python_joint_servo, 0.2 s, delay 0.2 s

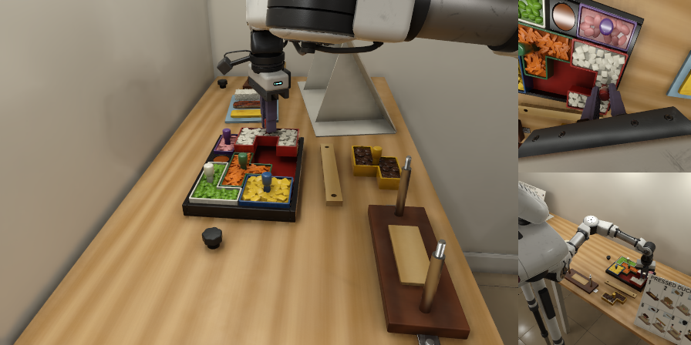R joints -28 100 101 98 -98 -78 -108, 738 -174 67, 0 0 -100, 65 -76 0, 17. Torso joints 675. Base. Camera 469 554 407, 33 -80 -51, -93 -36 -4
arm.servo_j([-0.497, 1.739, 1.759, 1.702, -1.717, -1.361, -1.883])
arm.gripper.move(0.017)
torso.move(0.675)
base.move(0.000, 0.000, 0.000)

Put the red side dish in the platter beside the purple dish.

arm.servo_j([-0.492, 1.732, 1.778, 1.702, -1.707, -1.344, -1.887])
arm.gripper.move(0.000)
